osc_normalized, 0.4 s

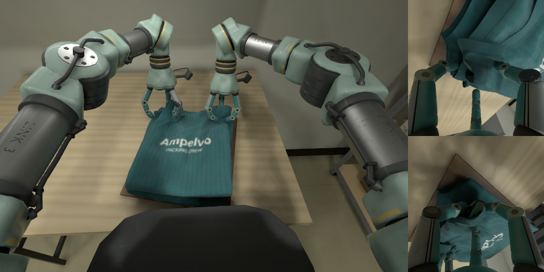R 567 -88 75, -29 3 -96, -96 5 29, 32, tips 0 -27 145, 19 11 144, -20 12 144. L 602 104 75, -28 4 -96, -60 -79 14, 75, tips 0 45 146, 39 -22 147, -39 -22 147. Base. Head -3 50. Camera 105 -4 537, 64 -3 -77, -5 -100 0

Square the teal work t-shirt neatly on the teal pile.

[0.016, -0.005, 0.004, -0.001, -0.033, 0.000, 0.49, 0.000, 0.000, 0.000, 0.008, 0.004, 0.007, -0.005, 0.002, 0.006, 0.020, -0.003, 0.004, -0.015, -0.027, 0.000, -0.06, 0.000, 0.000, 0.000, 0.000, 0.000, 0.000, 0.000, 0.000, 0.000, 0.000, 0.000, 0.000, 0.000, 0.000]
